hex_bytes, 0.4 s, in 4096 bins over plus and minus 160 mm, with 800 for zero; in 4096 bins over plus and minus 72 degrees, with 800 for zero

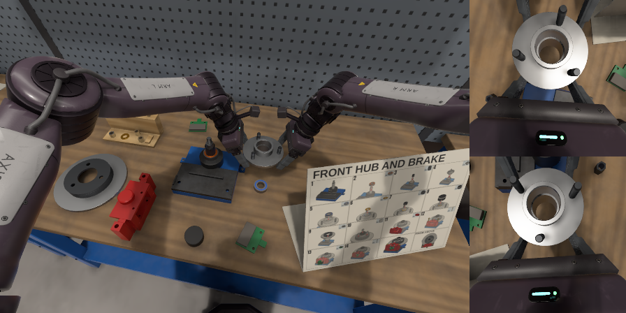R 147 554 461, -41 91 2, 7 1 100, 86. L 35 554 468, 41 91 -3, -5 0 -100, 86. Base. Head 0 50. Camera 653, 0 77 63, 100 0 0

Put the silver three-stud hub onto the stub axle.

9C381366D8007EF8043D68077EF5998008057FE3D6800800800800800
